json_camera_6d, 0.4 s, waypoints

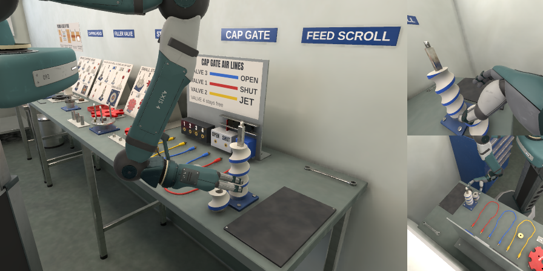R 50 118 687, 57 27 78, 78 11 -62, 76, tips 15 1 124, 24 92 126, 7 92 125. Camera 1268, 1 -93 -36
{"arm": {"position": [0.050, 0.118, 0.687], "rotation": [0.251, -0.957, 0.141, 0.780, 0.114, -0.616], "gripper": 0.076, "thumb": [0.015, 0.001, 0.124], "index": [0.024, 0.092, 0.126], "middle": [0.007, 0.092, 0.125]}}

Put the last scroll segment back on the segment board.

{"arm": {"position": [0.034, 0.125, 0.691], "rotation": [0.138, -0.987, -0.077, 0.740, 0.154, -0.654], "gripper": 0.076, "thumb": [0.015, 0.001, 0.124], "index": [0.024, 0.093, 0.126], "middle": [0.007, 0.093, 0.125]}}
